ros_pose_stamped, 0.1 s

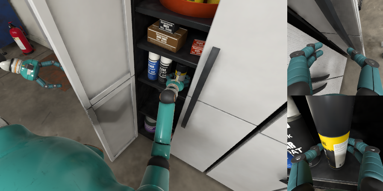R 748 -133 889, 96 2 -29, 2 -100 -1, 59, tips 0 -38 145, 12 37 147, -12 38 147. L 384 347 995, 50 -69 -53, -82 -16 -55, 63, tips 0 40 146, 12 -40 147, -12 -40 147. Camera 78 -230 1510, 57 27 -78, 44 -90 0
right_pose: {position: {x: 0.7478, y: -0.1331, z: 0.8887}, orientation: {x: -0.803, y: -0.004, z: -0.596, w: 0.008}}
right_gripper: {position: 0.0593}
right_thumb: {thumb_x: 0.0000, thumb_y: -0.0385, thumb_z: 0.1453}
right_index: {index_x: 0.0115, index_y: 0.0375, index_z: 0.1466}
right_middle: {middle_x: -0.0115, middle_y: 0.0383, middle_z: 0.1467}
left_pose: {position: {x: 0.3841, y: 0.3474, z: 0.9946}, orientation: {x: 0.592, y: -0.644, z: 0.482, w: 0.056}}
left_gripper: {position: 0.0625}
left_thumb: {thumb_x: 0.0000, thumb_y: 0.0396, thumb_z: 0.1457}
left_index: {index_x: 0.0115, index_y: -0.0400, index_z: 0.1470}
left_middle: {middle_x: -0.0115, middle_y: -0.0400, middle_z: 0.1470}

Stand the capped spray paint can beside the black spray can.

right_pose: {position: {x: 0.7468, y: -0.1333, z: 0.8897}, orientation: {x: -0.803, y: -0.004, z: -0.596, w: 0.008}}
right_gripper: {position: 0.0682}
right_thumb: {thumb_x: 0.0000, thumb_y: -0.0445, thumb_z: 0.1453}
right_index: {index_x: 0.0115, index_y: 0.0435, index_z: 0.1466}
right_middle: {middle_x: -0.0115, middle_y: 0.0443, middle_z: 0.1467}
left_pose: {position: {x: 0.4032, y: 0.3391, z: 0.9776}, orientation: {x: 0.595, y: -0.639, z: 0.479, w: 0.093}}
left_gripper: {position: 0.0476}
left_thumb: {thumb_x: 0.0000, thumb_y: 0.0336, thumb_z: 0.1457}
left_index: {index_x: 0.0115, index_y: -0.0280, index_z: 0.1470}
left_middle: {middle_x: -0.0115, middle_y: -0.0280, middle_z: 0.1470}
